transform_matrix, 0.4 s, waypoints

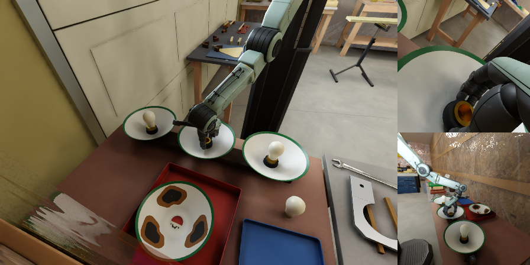R 484 -264 882, 0 -1 -100, -100 1 0, 46, tips 18 23 149, 31 87 150, 8 88 150, -14 52 67. Base. Camera 1023 -114 1460, -69 -23 -69, -32 95 -1
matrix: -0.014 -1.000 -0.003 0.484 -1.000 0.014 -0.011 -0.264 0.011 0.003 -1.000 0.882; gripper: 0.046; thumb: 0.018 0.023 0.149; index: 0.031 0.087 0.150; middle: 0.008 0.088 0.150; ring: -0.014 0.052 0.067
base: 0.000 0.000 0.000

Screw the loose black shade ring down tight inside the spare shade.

matrix: -0.225 -0.974 -0.001 0.483 -0.974 0.225 -0.003 -0.264 0.003 0.000 -1.000 0.881; gripper: 0.049; thumb: 0.019 0.021 0.149; index: 0.031 0.089 0.150; middle: 0.008 0.089 0.150
